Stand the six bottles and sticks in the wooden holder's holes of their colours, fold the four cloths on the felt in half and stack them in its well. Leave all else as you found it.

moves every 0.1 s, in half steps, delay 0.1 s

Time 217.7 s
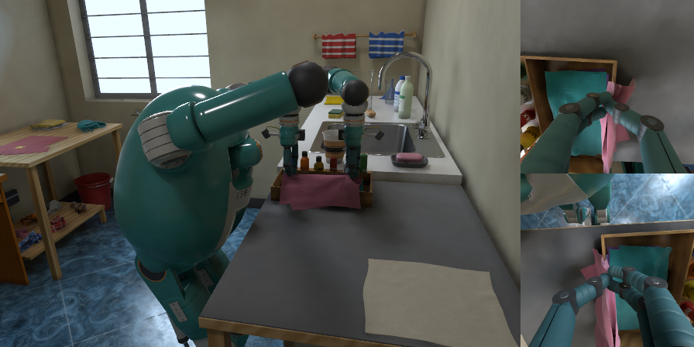C520 R519603541500600500526500597000t500498643i512509644m488506646e523528470 L564603531500600500474500403000t500505643i512498647m488492643e558545606

R505518520 L504516518e494500519
R503516520 L504516518
R504514518 L505514520
R505516520 L505516520
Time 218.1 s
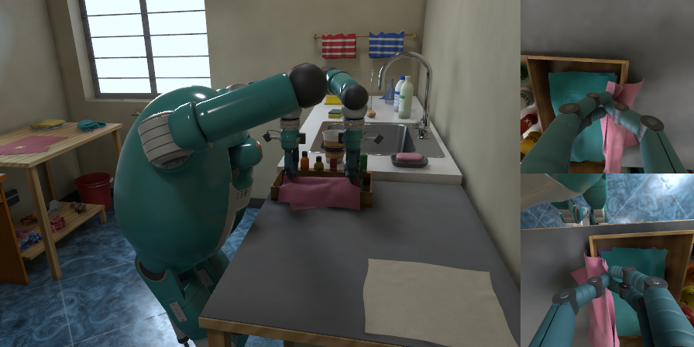C520 R520607546500600500526500597000t500498643i512509644m488506646e523530474 L565607536500600500474500403000t500505643i512498647m488492643e557545610

R505514521 L506514519
R505512521 L505512521
R505512521 L505512521
R505510521 L505510521
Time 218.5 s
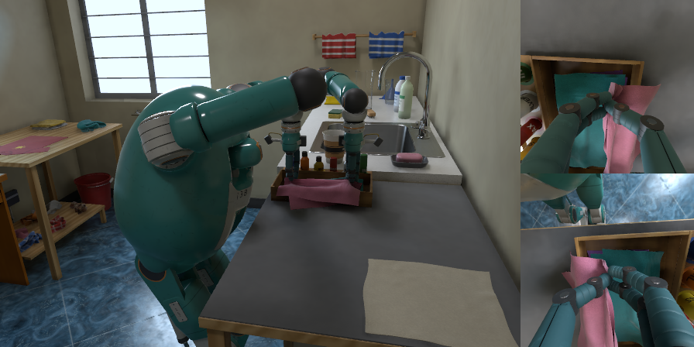C520 R522610550500600500526500597000t500498643i512509644m488506646e523533479 L566610540500600500474500403000t500505643i512498647m488492643e555546614

R507510521 L507510521
R505510520 L507510521
R505508520 L505508521
R505506520 L505506520
